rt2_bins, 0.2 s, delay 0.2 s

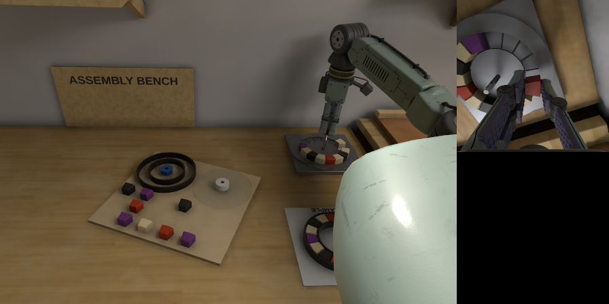R 869 -73 64, 0 0 -100, 92 -39 0, 21. Base. Camera 44 261 543, 82 -5 -57, -4 -100 3

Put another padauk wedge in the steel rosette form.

0 128 128 121 128 128 128 219 128 128 128
